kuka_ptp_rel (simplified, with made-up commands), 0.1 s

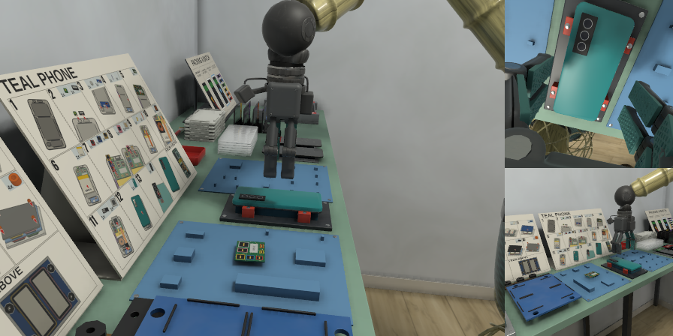R joints 138 3 61 101 -41 -65 52, 582 204 99, 0 -1 -100, 36 -93 1, 82. Torso joints 442. Camera 309 859 338, 42 -84 -34, -89 -46 4

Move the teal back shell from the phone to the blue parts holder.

PTP_REL {A1 -0.34, A2 -0.32, A3 -0.61, A4 0.38, A5 -0.31, A6 1.03, A7 0.14}
